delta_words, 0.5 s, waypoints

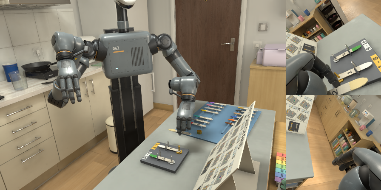R -282 272 807, 0 100 0, 28 0 -96, 96, tips 17 -13 122, 29 106 123, 6 107 125, -18 107 121. L 141 510 884, -3 100 -1, 31 2 95, 4, tips 17 -31 123, 25 -59 125, 6 -44 70, -13 -40 62. Base. Camera 596, -3 34 94, 100 7 0

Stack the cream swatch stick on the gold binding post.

R left 1 away 1 tipaway 0t500500500 L left 49 down 18 near 42 ccw 1 close 4t500497500i500503500m500500500r500500500 B500500499
